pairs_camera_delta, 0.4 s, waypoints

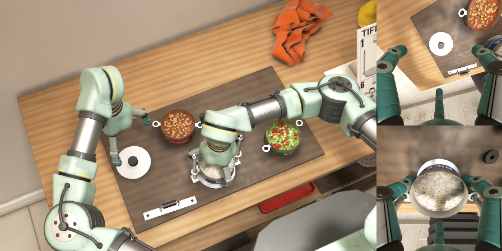R 78 104 1211, 2 43 90, 99 10 -7, 94, tips 0 -56 147, 48 27 147, -47 27 146. L -169 23 1111, 2 43 90, 88 -44 18, 129, tips 0 73 147, 63 -36 147, -63 -36 147. Base. Camera 1205, -3 -43 -90

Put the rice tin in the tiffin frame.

R: position x=+1 y=+7 z=+16 rotation rx=+0.1 ry=-0.2 rz=+0.1 grip=-15 thumb thumb_x=+0 thumb_y=+9 thumb_z=+0 index index_x=-13 index_y=-7 index_z=-1 middle middle_x=+14 middle_y=-8 middle_z=-1 | L: position x=+0 y=+0 z=+0 grip=-1 thumb thumb_x=+0 thumb_y=+0 thumb_z=+0 index index_x=+0 index_y=+0 index_z=+0 middle middle_x=+0 middle_y=+0 middle_z=+0 | base forward=+0 left=+0 turn_left=+0.0
